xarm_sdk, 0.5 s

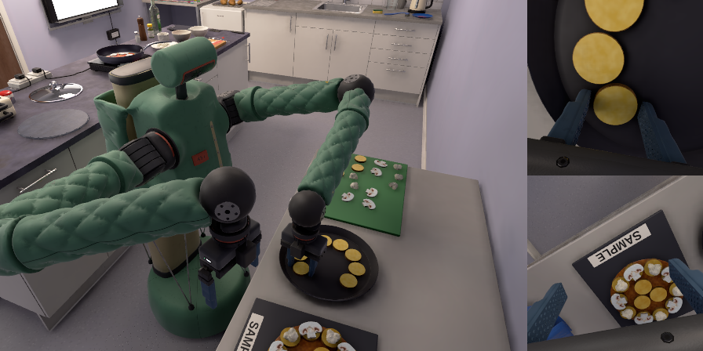R 642 -492 223, 0 0 -100, 8 100 0, 110. L 669 -233 18, 0 0 -100, 100 0 0, 52. Camera 921 -825 775, -44 69 -58, 84 54 1
right.set_servo_cartesian([642.5, -492.1, 223.4, 180.0, -0.2, 175.2])
right.set_gripper_position(850)
left.set_servo_cartesian([668.5, -233.3, 18.3, 179.8, -0.1, 90.3])
left.set_gripper_position(402)

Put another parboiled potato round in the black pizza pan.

right.set_servo_cartesian([642.7, -491.8, 223.4, 180.0, -0.2, 175.2])
left.set_servo_cartesian([668.0, -227.1, 41.4, 180.0, -0.2, 91.2])
